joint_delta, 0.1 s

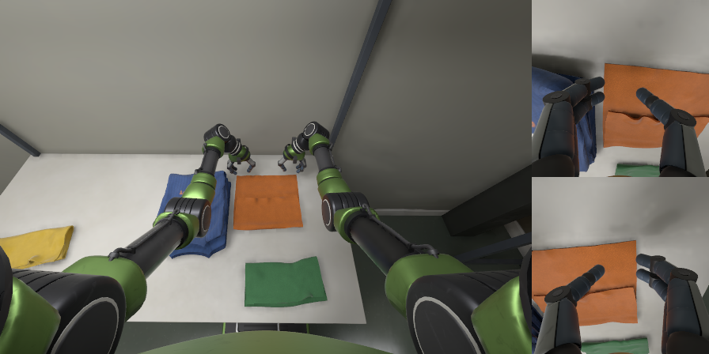R joints -3 36 49 40 -85 89, 672 -117 886, 0 0 -100, 2 -100 0, 43, tips 0 -31 146, 12 30 147, -12 30 146. L joints -4 34 53 40 -84 92, 666 110 885, 0 0 -100, 2 -100 0, 44, tips 0 31 146, 12 -30 147, -12 -29 146. Torso joints 713. Base. Head 0 57. Camera 105 0 1705, 54 0 -84, 0 -100 0

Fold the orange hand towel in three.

R500498499500502498500i500500500m500500500 L500501495500503497500t500500500i500499500m500500500 B500500500
